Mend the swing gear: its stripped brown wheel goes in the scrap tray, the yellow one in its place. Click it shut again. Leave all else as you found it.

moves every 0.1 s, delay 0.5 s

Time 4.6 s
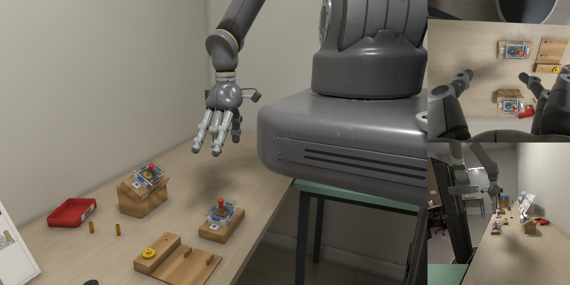C518 R508568459499600498452498412099t500434676i530623659m500556678r470623659e560418428

R496514491
R499506496
R500501499
hold
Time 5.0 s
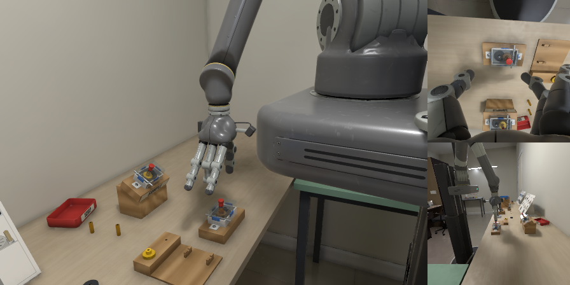C518 R502587447499600498453498412101t500436676i530623659m500560678r470623659e544427436

hold
R502505499
R503511498
R505518496
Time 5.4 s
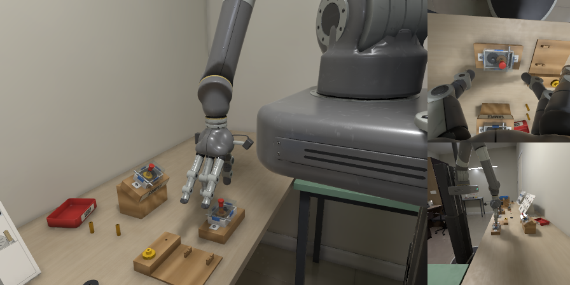C518 R501593443499600498453498412101t500437676i530625657m500560678r470625657e535431437

R506523496
R505521497
R502516498
R501513500
R501510500
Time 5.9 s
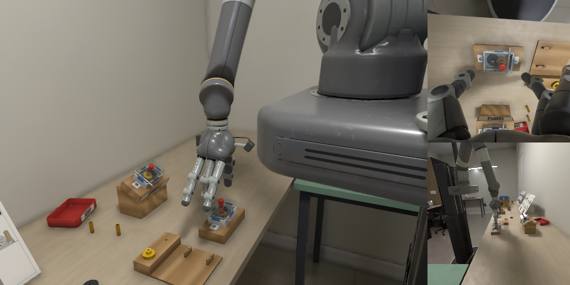C518 R501595443499600498453498412101t500437676i530625657m500560678r470625657e533432437

R500505500
hold
hold
Rt500504500m500496500
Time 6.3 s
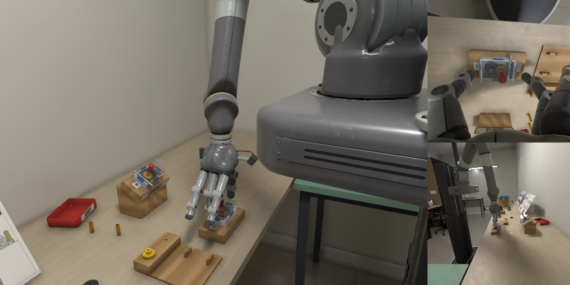C518 R503604441499600498453498412101t500437676i530625657m500560678r470625657e522438438

Rt500512500m500489500
Rm500488500
Rt500509500m500488498
Rt500494500m500488491
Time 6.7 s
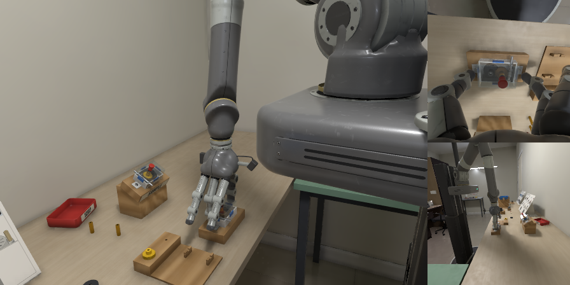C518 R503607441499600498453498412101t500437676i530625657m500560678r470625657e518440437

Rt500499500i500499501m500493500r500499501
Rt500501500i500496503r500496503
Rt500510499i500494505m500491503r500494505
Rt500511499i500493505m500489500r500493505
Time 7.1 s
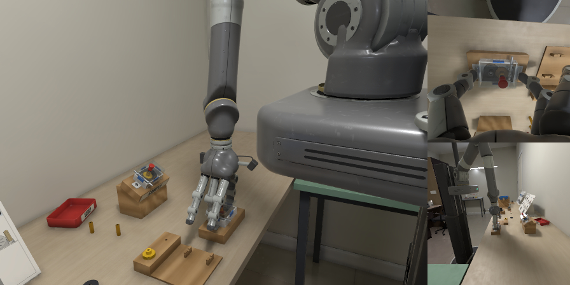C518 R504607441499600498453498412084t500444676i530625657m500551678r470625657e518440437

Ri500495504m500487499r500495504
R500501500500500499500t500510500i500495504m500485498r500495504
Rm500484498
Rt500511500i500497503m500483498r500497503
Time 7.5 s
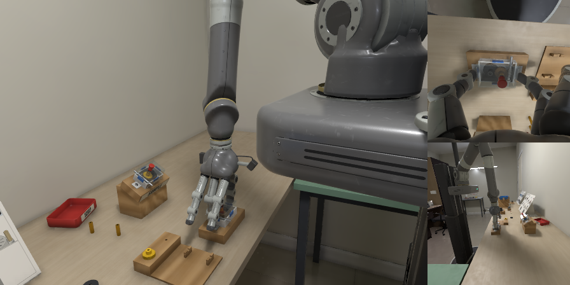C518 R503607441499600498453498412083t500442676i530622659m500548677r470622659e518440437

Rt500512499i500497502m500482497r500497502
R500500500i500497502m500480497r500497502
Rt500513499m500479497
R500499500t500514499i500498501m500478496r500498501
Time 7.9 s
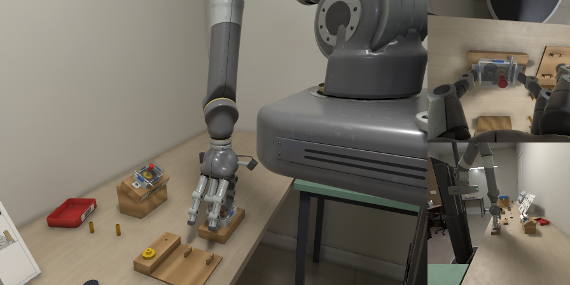C518 R503607441499600498453498412080t500445676i530616664m500548677r470616664e519440437

R500498500t500515499i500498501m500477496r500498501
R500497500t500516499i500498501m500476496r500498501
R500496500i500498501m500474495r500498501
R500495500t500517499m500473495
R500493500t500518498i500498501m500472494r500498501
R501492500
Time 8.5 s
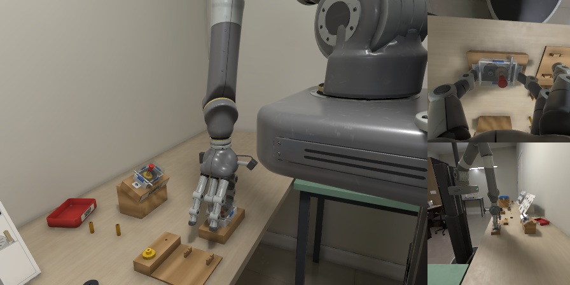C518 R503606441499600498453498412079t500445676i530611667m500547677r470611667e519440437

R500491500t500520498i500498502m500470494r500498502
R500487500m500469493
R500484500t500521497i500498502m500468492r500498502
R500485500t500522497i500498501m500466492r500498501
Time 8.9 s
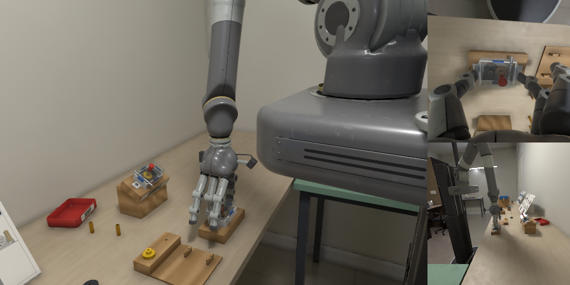C518 R503605441500600498453498412078t500446676i530609668m500547677r470609668e520439437

R500490499e515494501
R500495500t500524497i500498501m500464491r500498501
hold
Rt500525496i500497501m500462490r500497501
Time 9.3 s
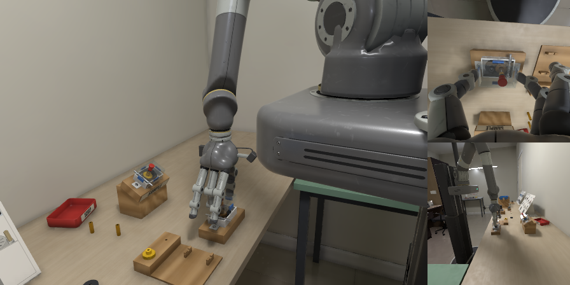C518 R503600441499600498453498412078t500446676i530607670m500547677r470607670e525435437

hold
Rt500527496i500497501m500460489r500497501
R498500499500503500500t500528496i500498501m500459489r500498501
R495500497500508500500t500528495m500458488
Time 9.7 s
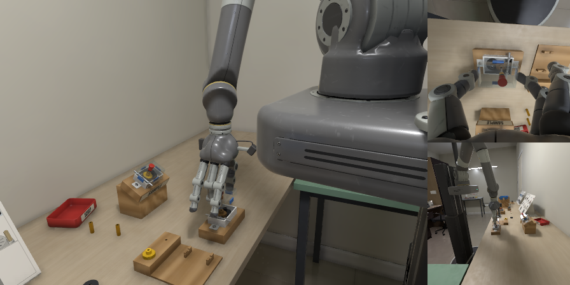C518 R504596441499600498453498412078t500446676i530605671m500547677r470605671e531432437

R491499494500514500500t500529495i500498502m500457487r500498502
R488499491500520500500t500530495m500455487
R485500489500525500500
R483500488500528500500t500531494i500497501m500453485r500497501
R483500488500529500500
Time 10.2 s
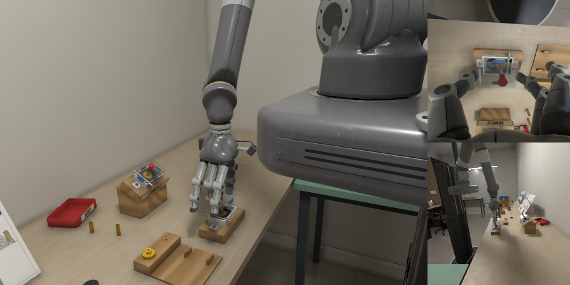C518 R503596441499600498452498413078t500446676i530602672m500547677r470602672e531432437

R483500488500529500500t500533494i500497501m500451484r500497501
R483499488500529500500
R483499487500529500500t500534493i500498501m500449483r500498501
R483500487500529500500
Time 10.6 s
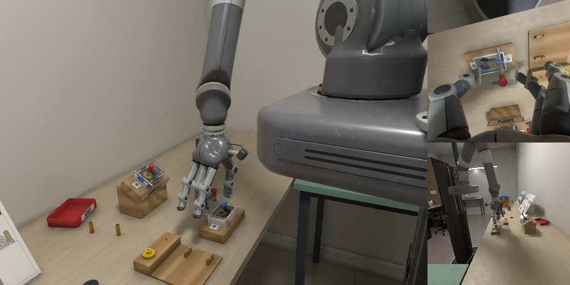C518 R498596438499600498428498430077t500446676i530600674m500547677r470600674e523432433

R484501488500529500500
R484501488500528500500
R485501489500528500500
R485502489500529500500
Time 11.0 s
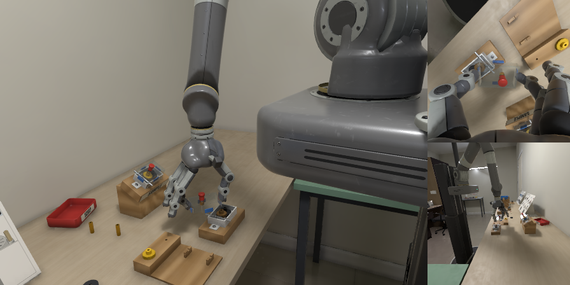C518 R490596433498600499405498469077t500446676i530597675m500547677r470597675e512431426

R485503490500528500500
R485504490500522500500
R485505488500515500500
R482509486500508500500
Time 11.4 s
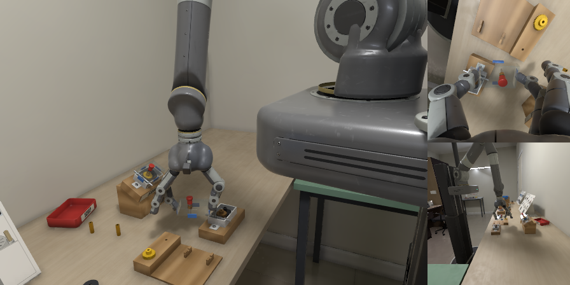C518 R483597427498600500401498514077t500446676i530596676m500547677r470596676e503431419

R480512486
R484511489
R491508493
R497503497
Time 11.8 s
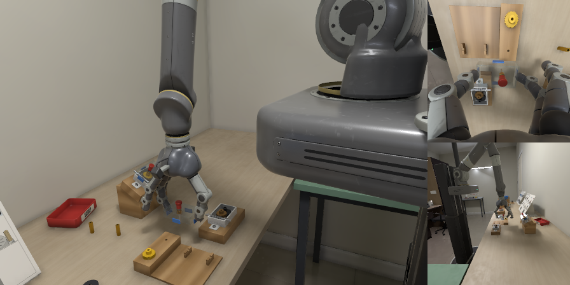C518 R476598423498600501415498552077t500446676i530596676m500546677r470596676e496432413

R499501499
hold
hold
hold
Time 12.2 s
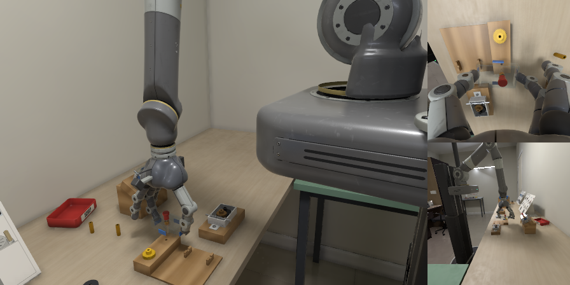C518 R468603418499600501419499558077t500446676i530596676m500546677r470596676e488437408

R501502501
R502506501500501500500
R501507501
R500505500
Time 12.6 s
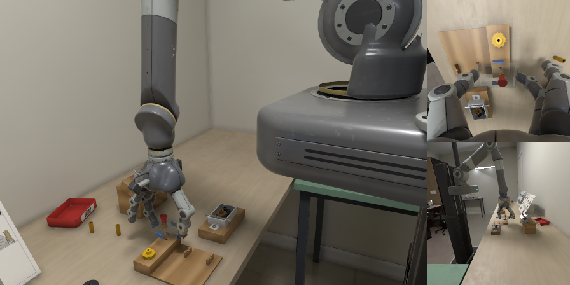C518 R467604417499600501419498558077t500446676i530596676m500546677r470596676e487438408

R500504500
R500505500
hold
hold
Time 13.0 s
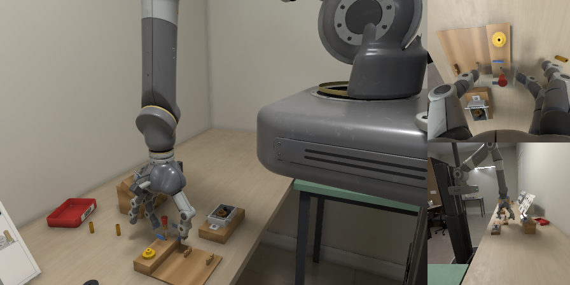C518 R468605417499600501419499559077t500446676i530596676m500546677r470596676e487439408

hold
hold
hold
hold
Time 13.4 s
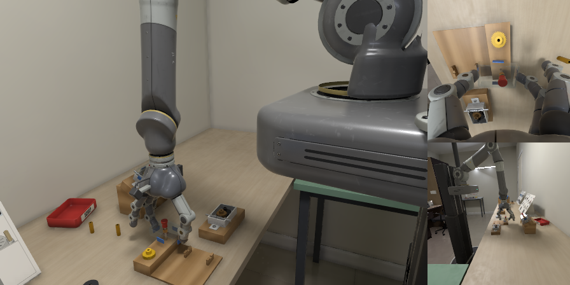C518 R467608417499600501419499559077t500446676i530596676m500546677r470596676e486441409

hold
R500503499
R500506499
R500506499
R500505500
R500503500
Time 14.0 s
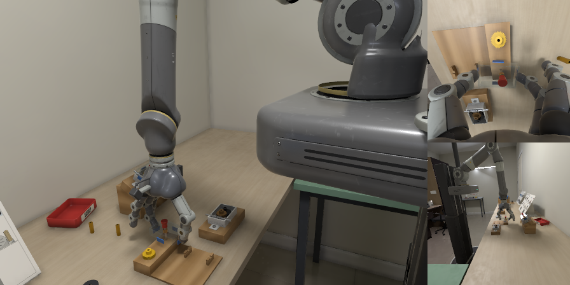C518 R467608417499600501419498559077t500446676i530596676m500546677r470596676e485441409

hold
hold
hold
R500500500t500533494i500499501m500452485r500499501
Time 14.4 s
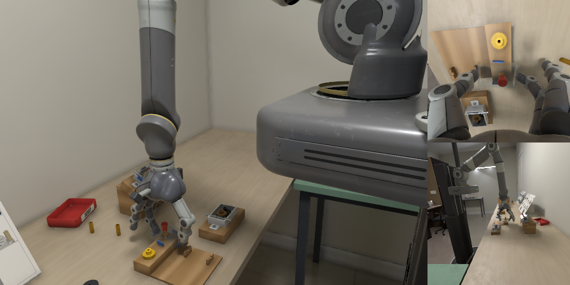C518 R467610417499600501419499559077t500446676i530596676m500546677r470596676e484443409

R500501500t500516498i500499500m500476496r500499500
Rt500499500i500500499m500500501r500500499
R500501500t500499500i500501500m500502501r500501500
Rt500498500i500501500m500503500r500501500
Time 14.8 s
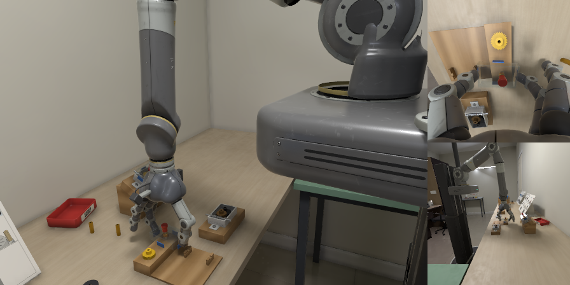C518 R467610417499600501419499559077t500446676i530596676m500546677r470596676e484444409

Rt500497500m500503500
Rt500488501i500509495m500513500r500509495
Rt500483500i500517490m500518500r500517490
Rt500485500i500520488m500513500r500520488
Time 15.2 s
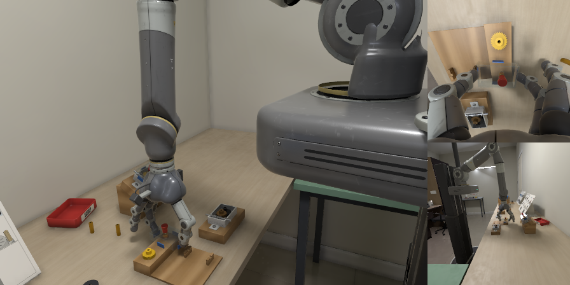C518 R467611417499600501419498559080t500444676i530595676m500548678r470595676e484444409

Rt500493499i500519487m500505500r500519487
Rt500501500
Rt500505500i500508493r500508493
R500499500t500503500i500505496m500495500r500505496
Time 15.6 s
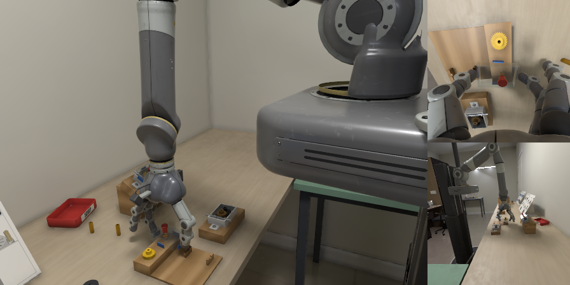C518 R467611417499600501419498559095t500438677i530600674m500556678r470600674e484444409

R500494500t500510500m500488500
R500488500t500511500
R501480501t500511500m500488500
R503476502t500508500m500488496
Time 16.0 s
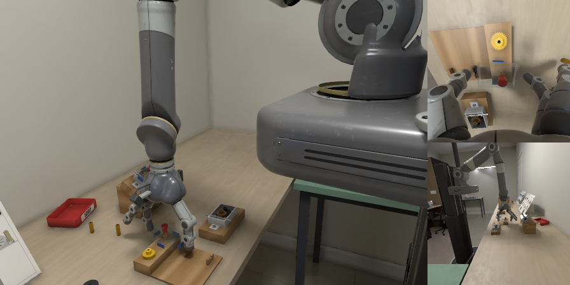C518 R467611417499600501419498559113t500429676i530621660m500565678r470621660e483444409

R508481505500499499500t500506500m500488492
R514490509499498499500t500506499m500488486
R517496512499498500500t500508499m500488485
R518499513500498500500t500509497m500489490
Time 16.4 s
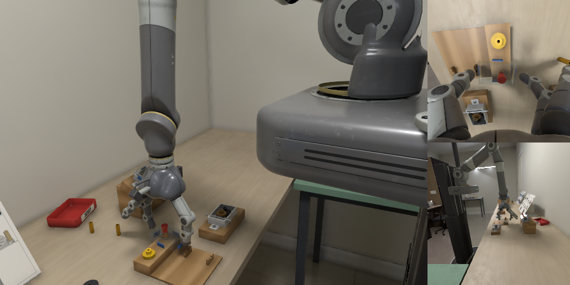C518 R467607417498600501419498559093t500438676i530625657m500554678r470625657e485442408

R519500512500498499500t500512490m500490495
R518501512500498499500t500512486m500491499
R518501513500498500500t500512485m500494500
R519500513500498500500t500511490m500495500
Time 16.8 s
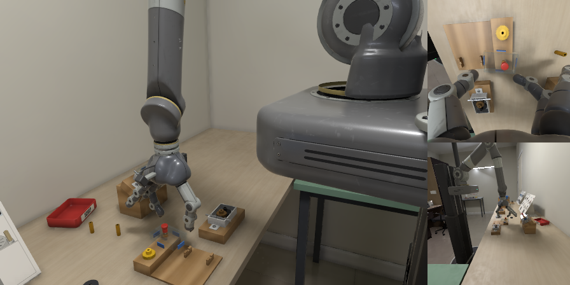C518 R472600420499600500418499557070t500445676i530625657m500538668r470625657e491435409

R519500513500498500500t500508495m500495500
R518500513500498500500t500506499
R518500513500498500500t500505500
R519500513500498499500t500505501
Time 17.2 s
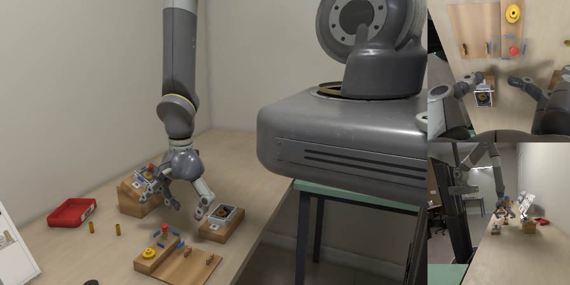C518 R480600425499600500416499554044t500460666i530625657m500526660r470625657e496434415

R519500512500498499500t500506500
R518500512500498500500t500505500
R518501513500498500500t500500499m500499499
R518502512500498500500t500503498i500498502m500494497r500498502
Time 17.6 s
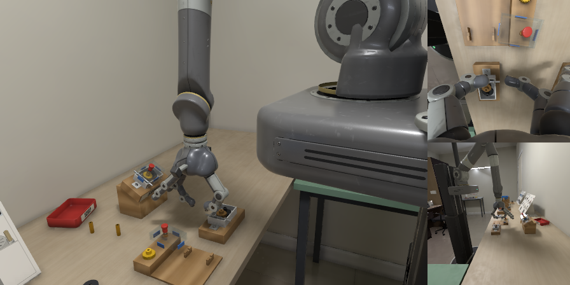C518 R488600430499600500414499552029t500469657i530625657m500521660r470625657e501434420

R514503509500498500500t500502500i500500499m500500499r500500499
R509504506t500504499i500498501m500495498r500498501
R505505504t500502501i500501499m500503502r500501499
R503505502i500505496r500505496
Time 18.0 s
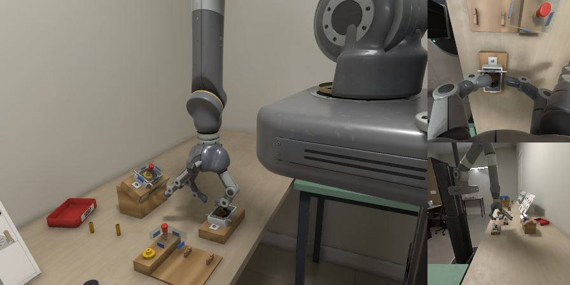C518 R497600436500600500413500549023t500475658i530625657m500521660r470625657e507433425

Ri500505496r500505496
hold
R500500500
hold
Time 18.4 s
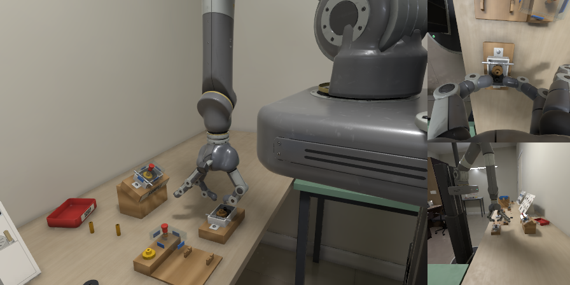C518 R502602439499600500412500547017t500477657i530620661m500517658r470620661e512435429

R500501500
R500503500i500502498r500502498
R500507500
R500510501
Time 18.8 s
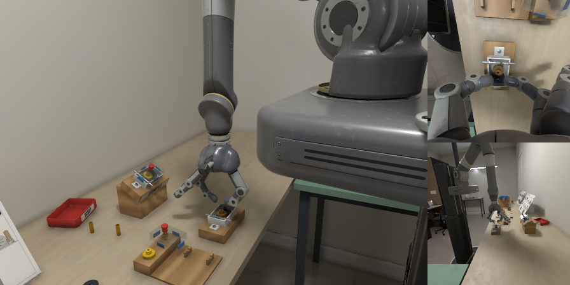C518 R503603439500600500412500547020t500477658i530624658m500520660r470624658e511436430

R500511501
R499510500
R499509500
R500507500
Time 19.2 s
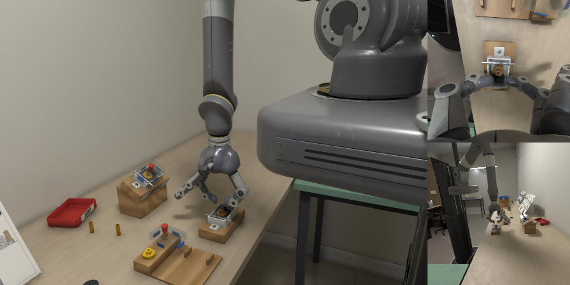C518 R503604440500600500412500547020t500477658i530623658m500520660r470623658e511436430

R501505500
R501503500
hold
hold
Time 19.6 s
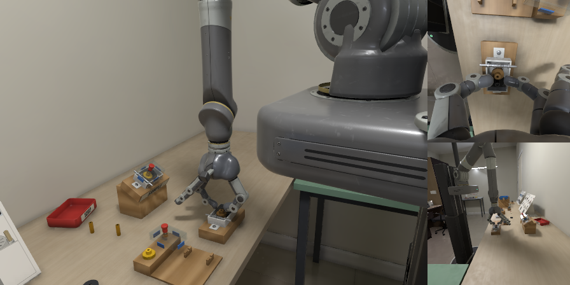C518 R502609440500600500412500547020t500477658i530623659m500520660r470623659e508441432

Rt500505500i500502498m500495500r500502498
R500500500
Rt500505500m500495500
Rt500504500m500495500
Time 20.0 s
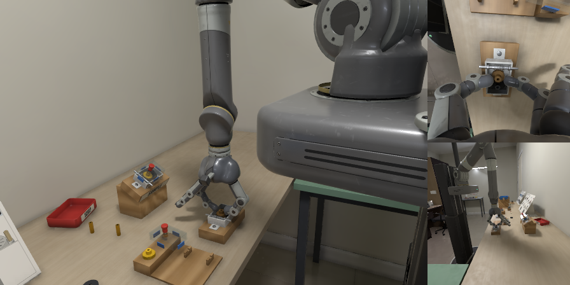C518 R503611440500600500412500547020t500477658i530623659m500520660r470623659e507443432

Rt500499500m500499500
Rt500500499i500502498m500497498r500502498
Rt500502497i500498501m500494496r500498501
Rt500504497i500494505m500493496r500494505
Rt500503498i500492506m500495497r500492506
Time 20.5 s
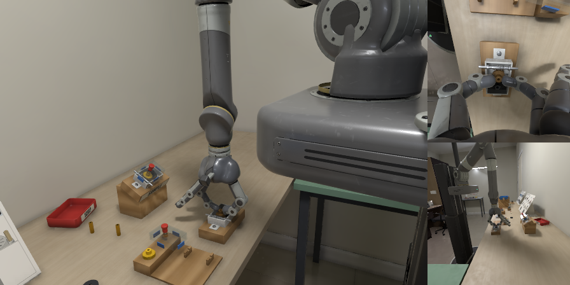C518 R503611440500600500412500547011t500482658i530622659m500516660r470622659e507443432

Rt500502500m500497500
hold
Ri500503497r500503497
Rt500503499i500506496m500496499r500506496
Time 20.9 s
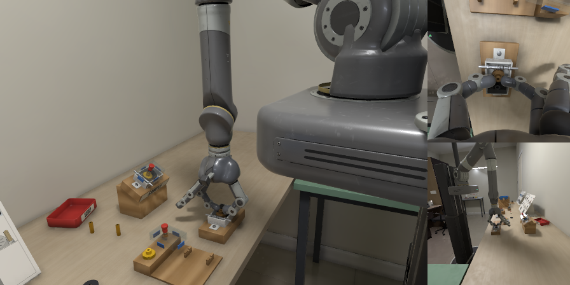C518 R503611440500600500412500547008t500482657i530619662m500513659r470619662e507443432

R500500500
R500497500
R500493500
R500490500t500504499i500500499m500495498r500500499
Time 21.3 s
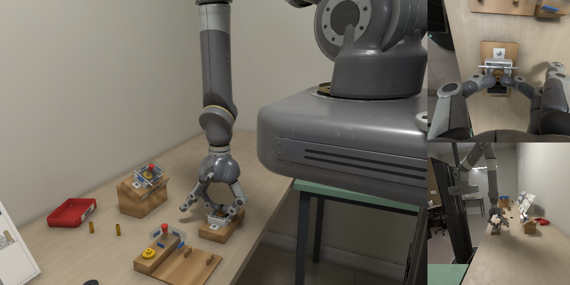C518 R503610440500600500412500547008t500482657i530608670m500513660r470608670e507443432

R500486499i500498502m500494497r500498502
R500479499t500504498i500497502r500497502
R498471500t500505498i500492505m500493497r500492505
R492463498
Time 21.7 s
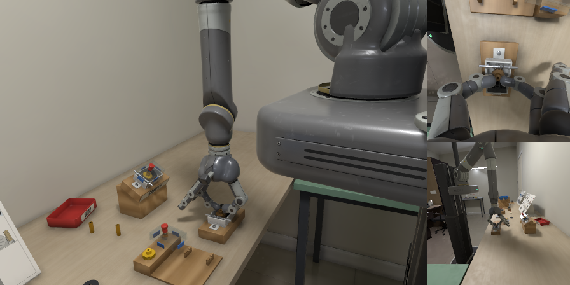C518 R503610440500600500412500547007t500483657i530614666m500513660r470614666e507442432

R483460495500497499500m500493496
R467467490501488500500t500505497i500494503r500494503e507476480
R453477487502480501500i500494503m500492496r500494503e494486480
R447485486503478500500e483495481
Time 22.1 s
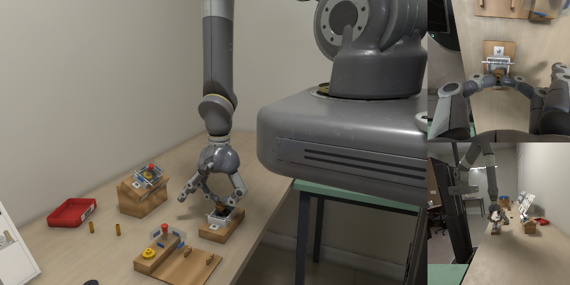C518 R502602440499600500412499547007t500483658i530611668m500513660r470611668e511436430

R445490484503479500500i500495502r500495502
R444492484503480501500i500495502r500495502
R445493486503480502500
R444494489503480502500
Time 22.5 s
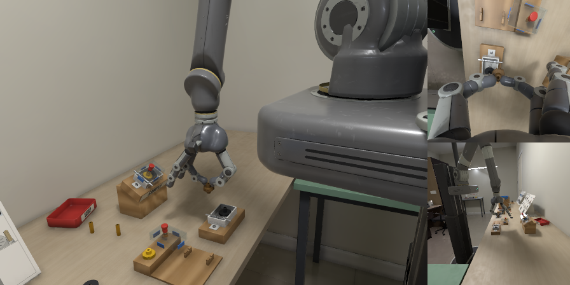C518 R492586437499600502407498536007t500483658i530603673m500513660r470603673e517423422

R444495493503479501500
R443497499503479501500
R443499504503479502500
R444501510503479502500
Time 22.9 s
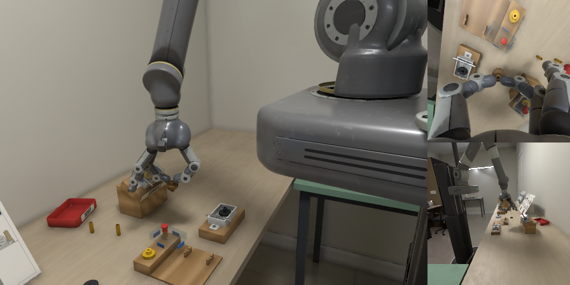C518 R467582431497600506400497504007t500483658i530597675m500513660r470597675e509422414

R445502515503479502500
R447505520503479502500
R449507524504479502500
R450507527504480502500
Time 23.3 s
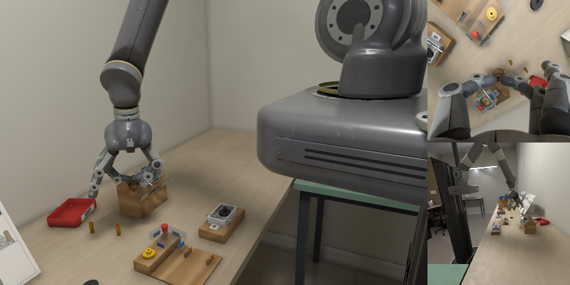C518 R442580430494599509404496472007t500483658i530596676m500513660r470596676e501428413

R451508528503480502500
R452511529503480502500
R454515528504480502500
R461523523503483502500
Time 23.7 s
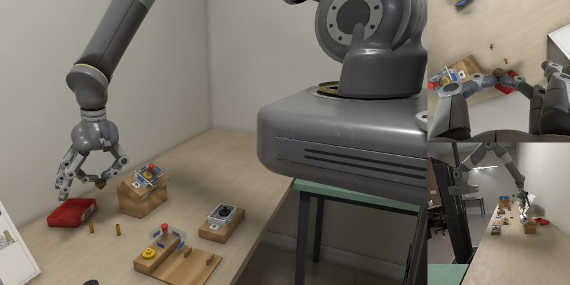C518 R418582438489599510418497443007t500483658i530596676m500513660r470596676e494440419

R470530517502487502500
R481535512502493502500
R491534506
R497525502
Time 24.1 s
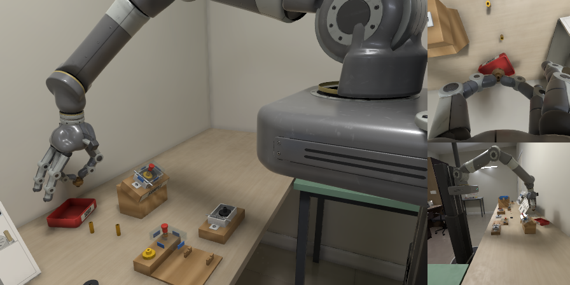C518 R397586451485598510440499420007t500483658i530596676m500513660r470596676e487459424

R499515501
R499507500
R500503499
hold
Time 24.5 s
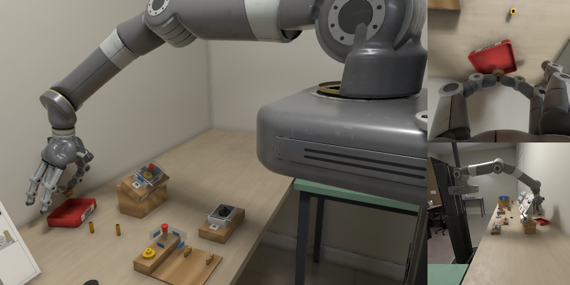C518 R386599458483598510453500412007t500483658i530596676m500513661r470596676e481482424

hold
R502504500
R504509498
R505514497
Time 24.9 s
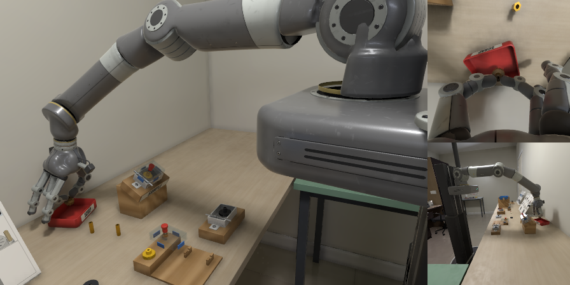C518 R385605458482598510453501412007t500483658i530596676m500513661r470596676e479489423

R505515497
R504515498
R502513499
R501510499
